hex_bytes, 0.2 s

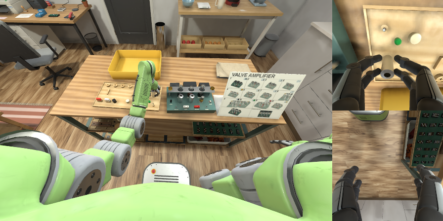R 600 609 92, 0 100 0, 1 0 100, 126, tips 18 -74 147, 18 74 147, -18 74 147, -18 -74 147. L -99 633 531, 2 99 17, -100 0 8, 26, tips 18 22 146, 18 -20 146, -18 -23 146, -18 22 146. Base. Camera 1478, 0 86 52, 100 0 0

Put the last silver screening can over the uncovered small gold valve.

800800800800800800000800800800800800800800800800800800800800800800800800800D0B80082380D8007CE80F8007CD80F80083380F800800800
